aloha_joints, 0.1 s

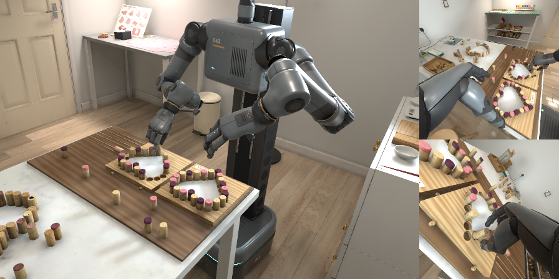R joints 10 33 -57 128 -12 -85 43, 433 -69 71, 12 -23 -97, 95 31 5, 19, tips 17 22 123, 26 71 125, 6 44 75, -13 40 66. L joints 21 60 8 101 99 -97 3, 512 329 282, -36 -36 -86, -82 57 10, 96, tips 17 13 122, 29 -106 123, 6 -107 125, -18 -107 121. Torso joints 630. Base. Camera 1107 771 675, -67 -58 -47, -68 74 6
[0.374, 1.043, 0.143, 1.767, 1.733, -1.686, 0.044, 1.00, 0.017, 0.013, 0.122, 0.029, -0.106, 0.123, 0.006, -0.107, 0.125, -0.018, -0.107, 0.121, 0.170, 0.584, -0.997, 2.230, -0.216, -1.483, 0.758, 0.20, 0.017, 0.022, 0.123, 0.026, 0.071, 0.125, 0.006, 0.044, 0.075, -0.013, 0.040, 0.066, 0.630, 0.000, 0.000, 0.000]

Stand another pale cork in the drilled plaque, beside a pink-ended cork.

[0.374, 1.043, 0.143, 1.767, 1.733, -1.686, 0.044, 1.00, 0.017, 0.013, 0.122, 0.029, -0.106, 0.123, 0.006, -0.107, 0.125, -0.018, -0.107, 0.121, 0.169, 0.581, -1.001, 2.229, -0.220, -1.484, 0.759, 0.15, 0.017, 0.026, 0.123, 0.026, 0.067, 0.125, 0.006, 0.044, 0.074, -0.013, 0.040, 0.066, 0.630, 0.000, 0.000, 0.000]
